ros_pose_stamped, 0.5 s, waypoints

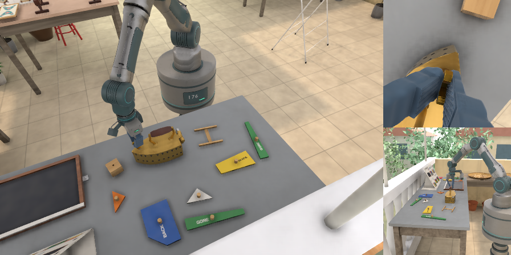R 498 -359 117, 0 0 -100, -95 -32 0, 7. Base. Camera 1075 -297 793, -64 18 -75, 32 95 -4
pose: {position: {x: 0.4981, y: -0.3590, z: 0.1170}, orientation: {x: 0.812, y: -0.583, z: -0.002, w: 0.001}}
gripper: {position: 0.0067}
base: {forward: 0.0000, left: 0.0000, turn_left: 0.000}

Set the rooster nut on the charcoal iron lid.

pose: {position: {x: 0.4978, y: -0.3584, z: 0.1070}, orientation: {x: 0.812, y: -0.583, z: -0.002, w: 0.001}}
gripper: {position: 0.0000}
